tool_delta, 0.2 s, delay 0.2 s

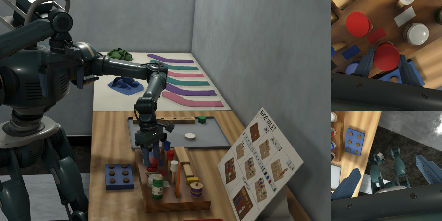R -293 461 1233, 0 100 0, -75 0 -66, 110. L -9 768 1354, 14 99 -10, -58 0 -81, 47. Base. Camera 859, 2 39 92, 100 -5 0

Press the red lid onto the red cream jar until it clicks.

R500500500 L499500504500500500490 B500500500
